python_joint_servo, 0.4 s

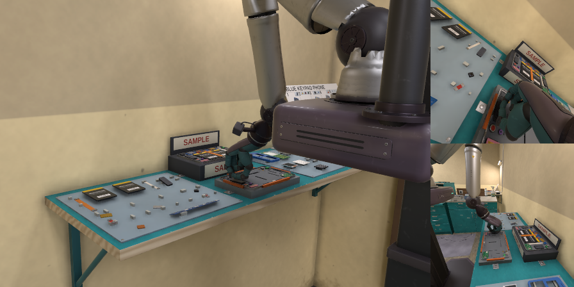R joints 6 59 -16 122 -26 -41 21, 454 -99 23, 0 1 -100, 100 -6 -1, 0, tips 17 40 106, 20 50 107, 7 44 65, -10 42 58, -22 41 52. Torso joints 822. Base. Camera -255 677 355, 70 -68 -21, -69 -72 3
arm.servo_j([0.099, 1.036, -0.271, 2.126, -0.457, -0.721, 0.359])
arm.gripper.move(0.000)
arm.move_thumb(0.017, 0.040, 0.106)
arm.move_index(0.020, 0.050, 0.107)
arm.move_middle(0.007, 0.044, 0.065)
arm.move_ring(-0.010, 0.042, 0.058)
arm.move_little(-0.022, 0.041, 0.052)
torso.move(0.822)
base.move(0.000, 0.000, 0.000)

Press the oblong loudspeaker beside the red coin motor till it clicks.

arm.servo_j([0.103, 0.982, -0.272, 2.148, -0.482, -0.692, 0.369])
arm.move_thumb(0.018, 0.043, 0.104)
arm.move_index(0.020, 0.047, 0.105)
arm.move_middle(0.007, 0.045, 0.065)
arm.move_ring(-0.011, 0.043, 0.058)
arm.move_little(-0.021, 0.041, 0.052)
